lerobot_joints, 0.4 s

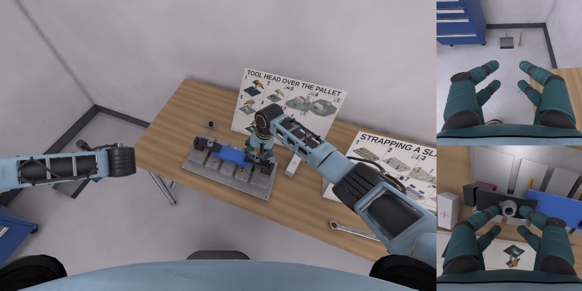R joints 41 19 -55 64 44 -82 -47, 517 -158 913, -1 0 -100, 17 99 -1, 30, tips 19 -23 131, 19 23 131, -19 22 131, -19 -23 131. L joints 68 62 -109 118 24 -98 -133, 415 390 1029, 32 69 -65, 91 -42 0, 30, tips 18 23 131, 19 -23 131, -19 -23 131, -19 23 131. Torso joints 902. Base. Head 0 57. Camera 124 1 1588, 54 0 -84, 0 -100 0
{"right_j1.pos": 41.2, "right_j2.pos": 19.4, "right_j3.pos": -54.5, "right_j4.pos": 64.2, "right_j5.pos": 43.6, "right_j6.pos": -81.9, "right_j7.pos": -46.9, "right_grip.pos": 26, "right_thumb_x.pos": 18.8, "right_thumb_y.pos": -23.0, "right_thumb_z.pos": 131.1, "right_index_x.pos": 18.6, "right_index_y.pos": 22.8, "right_index_z.pos": 131.3, "right_middle_x.pos": -18.6, "right_middle_y.pos": 21.8, "right_middle_z.pos": 130.7, "right_ring_x.pos": -18.6, "right_ring_y.pos": -22.6, "right_ring_z.pos": 131.2, "left_j1.pos": 68.4, "left_j2.pos": 62.0, "left_j3.pos": -109.3, "left_j4.pos": 118.0, "left_j5.pos": 24.2, "left_j6.pos": -98.2, "left_j7.pos": -132.9, "left_grip.pos": 27, "left_thumb_x.pos": 18.3, "left_thumb_y.pos": 22.9, "left_thumb_z.pos": 130.8, "left_index_x.pos": 18.6, "left_index_y.pos": -23.5, "left_index_z.pos": 130.6, "left_middle_x.pos": -18.6, "left_middle_y.pos": -22.8, "left_middle_z.pos": 130.7, "left_ring_x.pos": -18.6, "left_ring_y.pos": 22.9, "left_ring_z.pos": 130.8, "t1.pos": 901.5, "forward.pos": 0.0, "left.pos": 0.0, "turn_left.pos": 0.0, "pan.pos": 0.0, "tilt.pos": 57.2}

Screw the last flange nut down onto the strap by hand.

{"right_j1.pos": 45.1, "right_j2.pos": 21.1, "right_j3.pos": -64.0, "right_j4.pos": 66.1, "right_j5.pos": 49.6, "right_j6.pos": -78.8, "right_j7.pos": -100.3, "right_grip.pos": 27, "right_thumb_x.pos": 18.9, "right_thumb_y.pos": -23.0, "right_thumb_z.pos": 131.1, "right_index_x.pos": 18.6, "right_index_y.pos": 22.8, "right_index_z.pos": 131.3, "right_middle_x.pos": -18.6, "right_middle_y.pos": 21.7, "right_middle_z.pos": 130.6, "right_ring_x.pos": -18.6, "right_ring_y.pos": -22.6, "right_ring_z.pos": 131.3, "left_j1.pos": 68.4, "left_j2.pos": 62.0, "left_j3.pos": -109.3, "left_j4.pos": 118.1, "left_j5.pos": 24.2, "left_j6.pos": -98.2, "left_j7.pos": -132.9, "left_grip.pos": 27, "left_thumb_x.pos": 18.2, "left_thumb_y.pos": 22.9, "left_thumb_z.pos": 130.9, "left_index_x.pos": 18.6, "left_index_y.pos": -23.3, "left_index_z.pos": 130.5, "left_middle_x.pos": -18.6, "left_middle_y.pos": -22.8, "left_middle_z.pos": 130.7, "left_ring_x.pos": -18.6, "left_ring_y.pos": 22.6, "left_ring_z.pos": 130.6, "t1.pos": 901.5, "forward.pos": 0.2, "left.pos": 0.1, "turn_left.pos": 0.0, "pan.pos": -0.1, "tilt.pos": 57.2}
